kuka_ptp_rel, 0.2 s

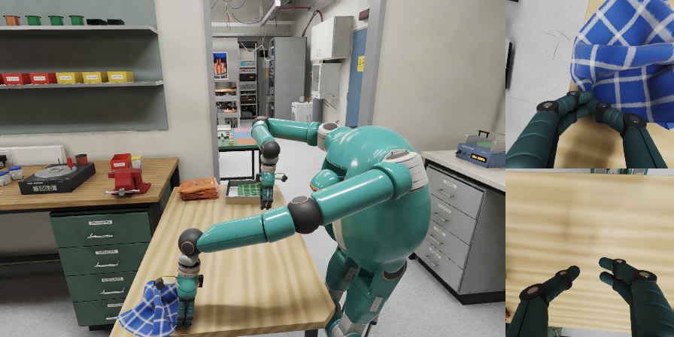R joints 90 61 -76 132 84 -86 1, 345 -144 150, 11 -5 -99, 1 100 -5, 28, tips 0 -23 146, 12 21 147, -12 22 147. L joints 83 30 -79 31 -96 66 -65, 670 253 16, 19 8 -98, 10 -99 -6, 0, tips 0 3 141, 12 -3 143, -12 -5 144. Torso joints 481. Base. Camera 585 909 668, -17 -93 -32, -98 19 -2

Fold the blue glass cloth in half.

R: PTP_REL {A1 0.02, A2 0.03, A3 0.02, A4 0.16, A5 -0.01, A6 -0.02, A7 0.13}
L: PTP_REL {A1 0.73, A2 2.37, A3 -0.02, A4 4.48, A5 0.06, A6 1.45, A7 2.22}
L: SET_thumb({thumb_x 0.0, thumb_y -1.8, thumb_z -0.5})
L: SET_index({index_x 0.0, index_y 1.4, index_z -0.4})
